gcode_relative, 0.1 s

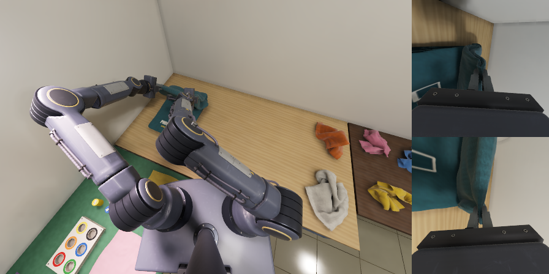R 631 113 958, 78 -6 -62, 62 -4 79, 7. L 706 316 958, 74 -27 -62, 58 -21 78, 7. Base. Head 3 60. Camera 40 6 1544, 49 2 -87, 5 -100 0

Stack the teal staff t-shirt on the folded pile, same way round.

T1 G91 G1 X-6.5 Y2.2 Z-6.6 A0.2 B0.5 C0.6 S4.4
T2 G91 G1 X-6.1 Y2.7 Z-6.0 A0.2 B0.6 C0.0 S4.3
